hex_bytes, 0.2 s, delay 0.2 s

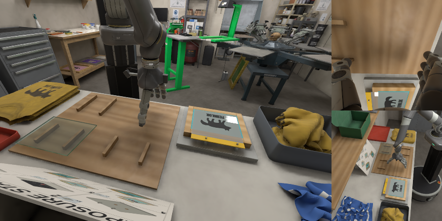R -47 339 524, 0 100 3, 23 -3 97, 152, tips 0 -104 168, 30 101 171, 0 102 170, -30 102 170. Base. Camera 435, 2 56 83, 100 -4 0

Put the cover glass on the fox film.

A156C18048107F67FD000800800800800800800800800800800800800800800800
